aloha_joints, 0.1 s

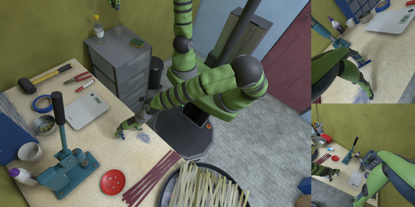R joints 1 -5 29 76 -29 82 19, 463 -240 1498, 0 0 -100, 100 0 0, 118, tips 15 -28 141, 23 110 144, 6 110 144. L joints -28 50 2 102 -78 19 71, 607 -94 920, -7 4 -100, -90 44 8, 87, tips 15 10 143, 23 -92 144, 6 -92 144. Torso joints 507. Camera 862 203 1769, -47 -32 -82, -68 72 10
[-0.481, 0.870, 0.041, 1.775, -1.363, 0.336, 1.235, 0.74, 0.015, 0.010, 0.143, 0.023, -0.092, 0.144, 0.006, -0.092, 0.144, 0.013, -0.095, 0.500, 1.326, -0.514, 1.436, 0.326, 1.00, 0.015, -0.028, 0.141, 0.023, 0.110, 0.144, 0.006, 0.110, 0.144, 0.507]

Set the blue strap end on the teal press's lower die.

[-0.363, 0.846, 0.153, 1.823, -1.317, 0.288, 0.941, 0.73, 0.015, 0.010, 0.143, 0.023, -0.092, 0.144, 0.006, -0.091, 0.144, 0.013, -0.094, 0.501, 1.325, -0.516, 1.437, 0.326, 1.00, 0.015, -0.028, 0.141, 0.023, 0.110, 0.144, 0.006, 0.110, 0.144, 0.507]
